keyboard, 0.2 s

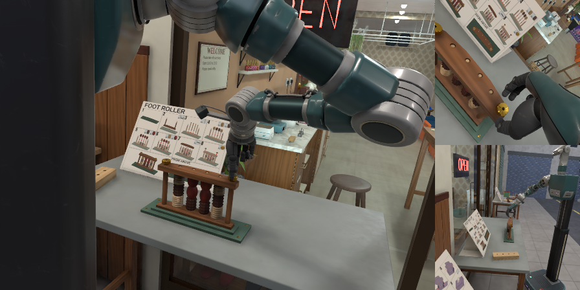R 70 317 843, 1 100 -3, 9 3 100, 41, tips 15 19 124, 24 74 125, 6 76 125, -10 40 66, -21 39 60. Base. Camera 504, 3 28 96, 100 -9 0

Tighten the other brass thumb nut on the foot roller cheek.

> a1 f1 q19
